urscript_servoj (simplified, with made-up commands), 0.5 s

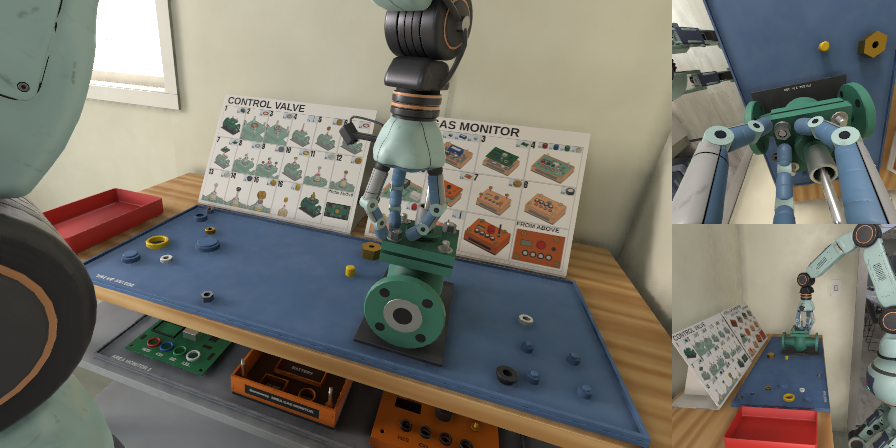R joints 24 9 112 4 52 14, 375 -164 1026, 0 1 -100, 76 -65 -1, 30, tips 0 -24 147, 20 11 146, -19 12 146. Torso joints 270. Base. Camera -106 -242 1238, 86 30 -41, 36 -93 6
servoj([0.4148, 0.1545, 1.9585, 0.0777, 0.9050, 0.2452])
rq_move(202)
set_thumb([0.000, -0.024, 0.147])
set_index([0.020, 0.011, 0.146])
set_middle([-0.019, 0.012, 0.146])
set_torso([0.270])
set_base([0.000, 0.000, 0.0000])

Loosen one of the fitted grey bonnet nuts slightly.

servoj([0.4433, 0.1120, 1.7770, 0.0727, 1.1265, 0.4958])
rq_move(203)
set_thumb([0.000, -0.022, 0.146])
set_middle([-0.020, 0.011, 0.146])
